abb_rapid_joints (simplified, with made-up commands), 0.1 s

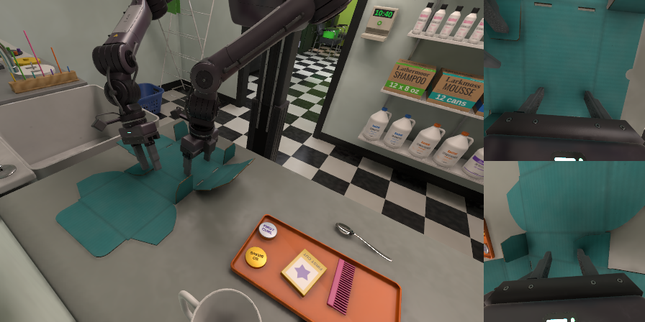R joints 65 13 -91 43 -50 7 117, 606 -36 36, 11 42 -90, 3 -91 -42, 50. L joints 81 11 -127 70 -43 8 64, 500 46 16, 0 -14 -99, -100 1 0, 80. Torso joints 932. Base. Camera 914 422 475, -69 -37 -62, -53 84 9
T_ROB_R: MoveAbsJ [64.7,13.0,-90.7,43.2,-50.0,7.3,116.8], v10, fine, tool0;
T_ROB_R: g_MoveTo 49.9;
T_ROB_L: MoveAbsJ [81.4,10.5,-127.4,69.9,-43.2,7.9,63.9], v10, fine, tool0;
T_ROB_L: g_MoveTo 79.8;
Set_torso [931.8];
Set_base [0.0,0.0,0.0];

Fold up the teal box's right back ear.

T_ROB_R: MoveAbsJ [65.6,13.9,-90.3,43.8,-51.5,7.9,116.9], v40, fine, tool0;
T_ROB_L: MoveAbsJ [79.7,9.8,-128.0,67.7,-41.9,8.1,63.1], v100, fine, tool0;
T_ROB_L: g_MoveTo 80.0;
Set_torso [930.8];
